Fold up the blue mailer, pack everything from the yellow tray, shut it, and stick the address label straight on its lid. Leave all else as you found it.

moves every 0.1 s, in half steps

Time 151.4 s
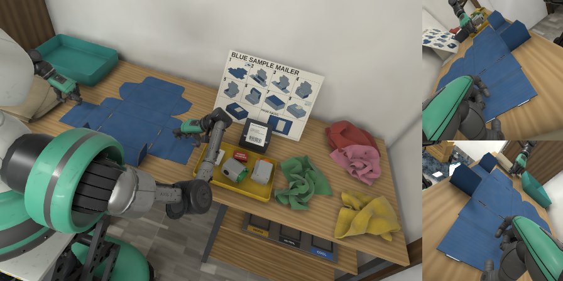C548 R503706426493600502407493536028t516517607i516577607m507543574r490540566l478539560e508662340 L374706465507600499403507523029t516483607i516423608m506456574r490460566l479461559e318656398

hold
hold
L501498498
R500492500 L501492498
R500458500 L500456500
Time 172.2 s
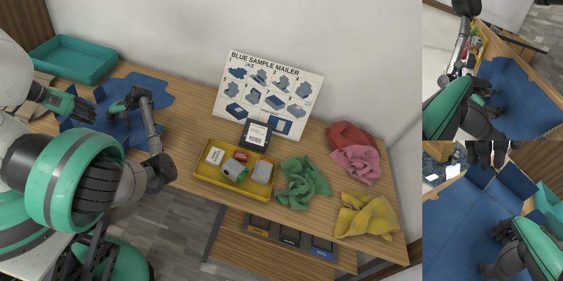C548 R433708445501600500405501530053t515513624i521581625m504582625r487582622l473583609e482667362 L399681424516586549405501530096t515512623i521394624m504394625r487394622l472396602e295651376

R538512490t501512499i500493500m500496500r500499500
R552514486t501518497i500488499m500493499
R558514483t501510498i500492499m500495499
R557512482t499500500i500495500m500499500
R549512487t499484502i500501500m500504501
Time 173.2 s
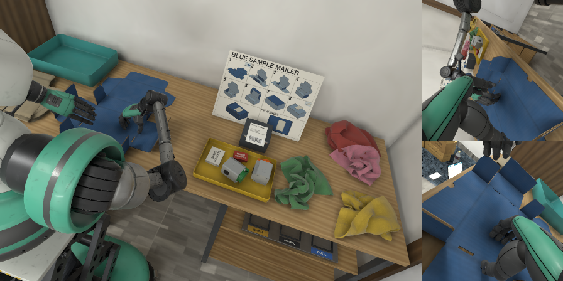C548 R446708441501600500405501530049t516517624i521581625m504581625r487581622l473583609e489667356 L399681424516586549405501530096t515512623i521394624m504394625r487394622l472396602e295652376

Rt499489501
Rt499489500
Rt499489500
Rt499490500m500498500
R508510498 L498500503t500493501i500506501m500503500r500502500l500502501
R508492498t500497500i499498500 L482502508500498500500i500507501m500505500r500505500l500503502
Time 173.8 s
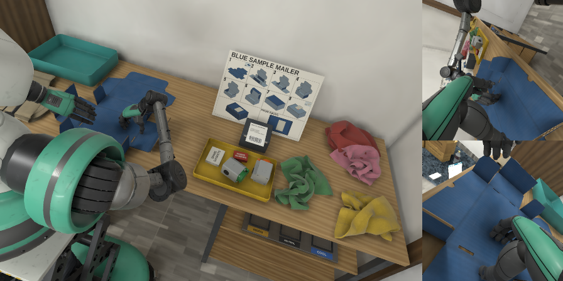C548 R446708441501600500405501530059t515508624i521582625m504581625r487581622l473583609e489667356 L399681424516586549405501530096t515510623i521396625m504395625r487394622l472396603e295651376

R508474498t500499500i499497500 L463502513t500492501i500508501m500507500r500507500l500505503
R504470498t500504500 L451502513499496502500t500493500i500506500m500511500r500510500l501507503e458434485
Rt501507500i501500500m500501500 L449502512t500491500i500507500m500512500r500511500l501509504
R499498497498500499500 L454506513502496501500t500488500i500511500m500512500r500511500l500508503
R500500500i500501500 L464512511t500492500i500512500m500512500r500511500l500508502
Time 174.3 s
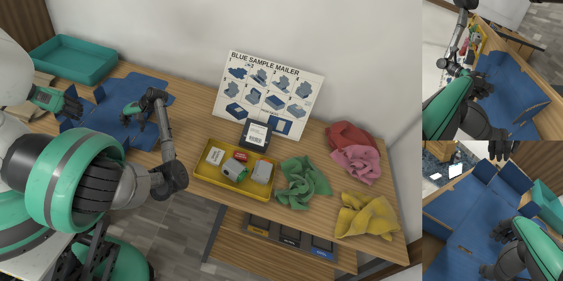C548 R447704440502600500405502531054t515511624i521579625m504580625r487581622l473583609e491666357 L389682427515586549404500528074t515498624i521408625m504409625r487408622l473406607e286637372

Ri500501500 L474520508t500490500i500512500m500512500r500511500l500511501
Rt500501500 L485528505t500488500i500512500m500512500r500512500l500514501
L495536501t500488500i500512500m500512500r500512500l500513500
L498542499t500490500i500512500m500512500r500512500l500512500
L500550500t500491500i500513500m500512500r500513500l500512500
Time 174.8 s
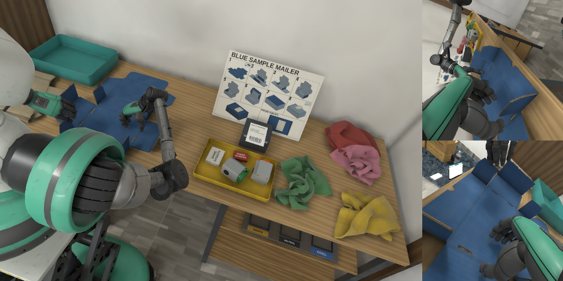C548 R447704440502600499405502531052t515513624i521580625m504580625r487581622l473583609e491666357 L384689429514586550404500527034t515479624i521430626m504430625r487429622l472427609e285635370

L500552500t500491500i500506500m500505500r500508500l500505500
L500536500t500490500i500506500m500505500r500506500l500505500
Lt500493498i500506498m500504499l500504500
Lt499500500i500502500m500502500l500502500
Lt500498500i500503500m500504500r500504500l500504500
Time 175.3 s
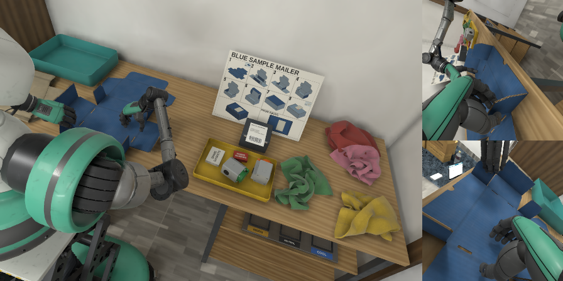C548 R447704440502600499405502531052t515513624i521580625m504580625r487581622l473583609e491666357 L384697429514586550404500527013t515468623i521441625m504439625r487438622l472437609e286640369

Lt500499501i500503501m500504500r500506500l500506500
Lt500497500i500505500m500505500r500506499
Lt500496500i500505500m500505500r500507499l501506500
Lt500496500i500506500m500505500l501505500
Lt500496500m500505500
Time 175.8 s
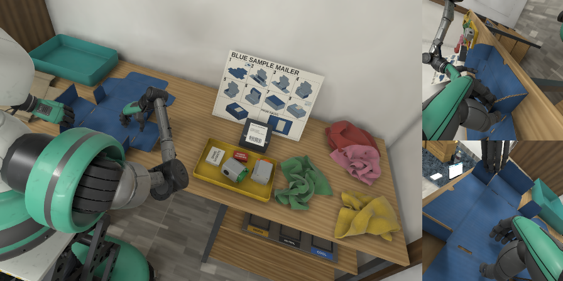C548 R447704440502600499405502531052t515513624i521580625m504580625r487581622l473583609e491666357 L384697429514586550404500527003t515464624i521447626m504446625r487448621l472445609e286640369

Lt500496500
Lt501491497i499507497m500502498r500504500l500504500
Lt502477490i499514494m501505496r500505500l500505500
Lt504465482i498520490m501509495
Lt505464480i498521489m501509495r502506497
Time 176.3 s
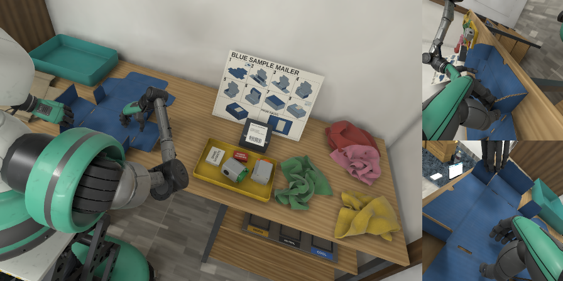C548 R447705440502600499405502531052t515513624i521580625m504580625r487581622l473583609e491666357 L384697429514586550404500527000t516462624i522449626m505449624r486451622l472451609e286640369

Li497522489m500509495r502507497
L503500499
L509500496t504465481r501506497
L519500495m501509496r502506497
L534500489
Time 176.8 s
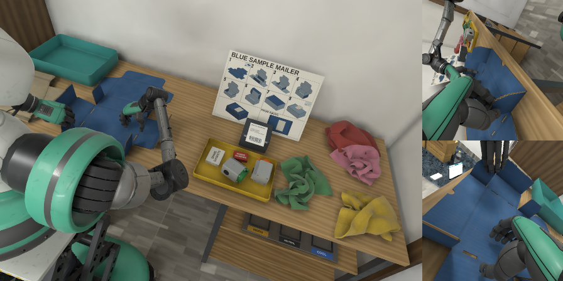C548 R447704440502600499405502531052t515513624i521580625m504580625r487581622l473583609e491666357 L386697428514586550404500527000t516461624i520449626m503450624r487452622l473452609e287642369

L545500486
L550500485
R500502500 L549500487
R500512500 L541498489
R500524500 L528498491
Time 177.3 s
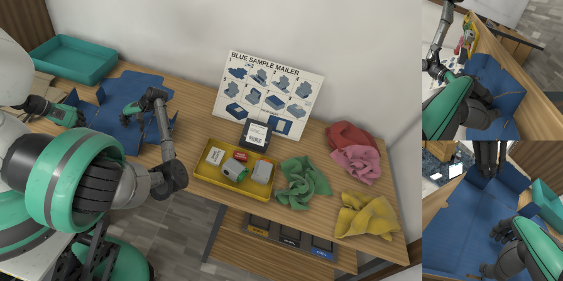C548 R447705440502600499405502531052t515513624i521580625m504580625r487581622l473583609e490666357 L397697425514586550404500527000t516461624i520449626m503450625r488452622l473452609e295655371

R501528498 L515498495
R498524499
R498514499 Li498524488
R501514498
hold
hold
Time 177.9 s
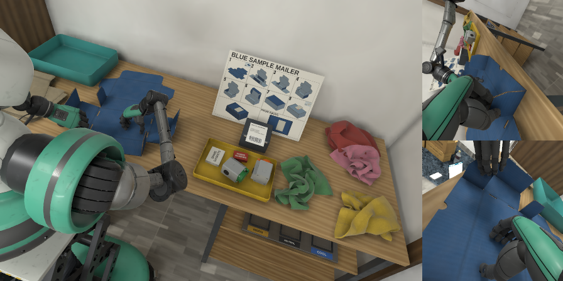C548 R447708440501600499405501531052t515513624i521579625m504580625r487581622l473583609e490667356 L399697424514586550404500527000t516461623i521448626m503450625r488453621l473452609e297657371

R482502511i499502501
R462490522m500502501
R441488535500502500500i499504501
R433492540i500501500m500500501 L499500502t502466482
R442506533m500499499
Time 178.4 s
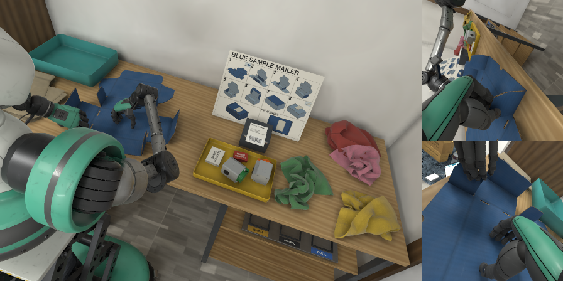C548 R435707448501600499405502531053t515513624i520581626m504581626r487581622l473583609e483665363 L399697424514586550404500527000t516460623i521448626m503450625r488453621l473452609e296657371

R458512525i501499499m500499499
R480512511 L494500506
Ri500501500 L490500513
L487500518
R500506500i500502500 L486500520
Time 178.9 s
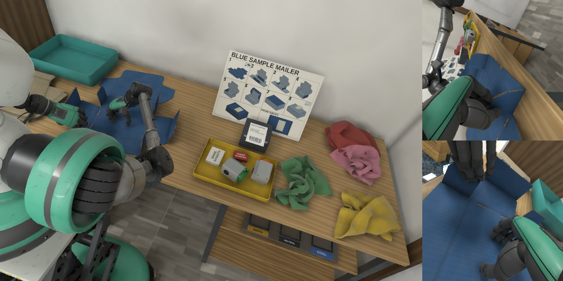C548 R432708450501600500405501531052t515513624i521580625m504580625r487581622l473583609e479664366 L398697426514586550404500527000t517460623i521448626m503450625r488453621l473452609e296656371

Ri500502500 L487500523
L487500523
L490502522
Ri501500501m500500501 L490502522
R502510497 L494500515
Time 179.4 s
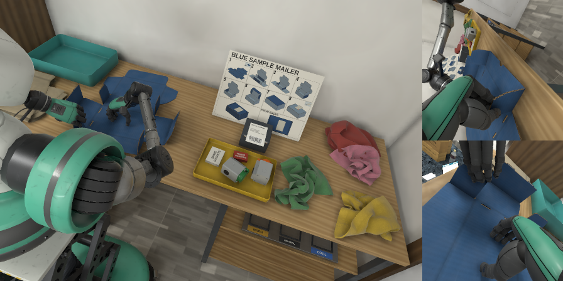C548 R431708450501600500405501531052t515514624i521582626m504580625r487581622l473583609e478664367 L395697431514586550404500527000t517460624i521448626m503450625r488453621l473452609e295654372

R502514497
Ri501499500m500501500
hold
Ri501499500 L500502504
Ri501498500 Lt501467482m501508496
hold
Rt500499500 L501500505496496502500
L507498508489490503500
